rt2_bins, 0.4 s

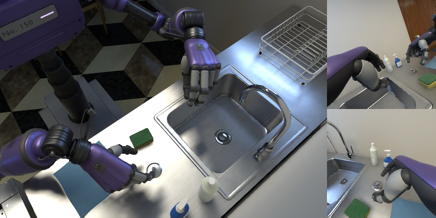R 895 44 264, 1 59 -80, 100 0 2, 62, tips 27 21 218, 26 142 220, 11 76 130, -18 71 115, -38 68 104. L 825 360 357, 42 -47 -78, -78 26 -57, 55, tips 26 -41 218, 42 -123 220, 11 -123 219, -17 -71 115, -37 -69 104. Camera 1231 -73 1232, -42 30 -85, 62 79 -3

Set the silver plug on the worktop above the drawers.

0 96 110 159 128 128 128 161 128 128 128 128 128 128 128 128 128 128 128 128 128 128 128 128 128 128 128 128 128 171 128 128 128 128 128 128 128 128 128 128 128 128 128 128 128
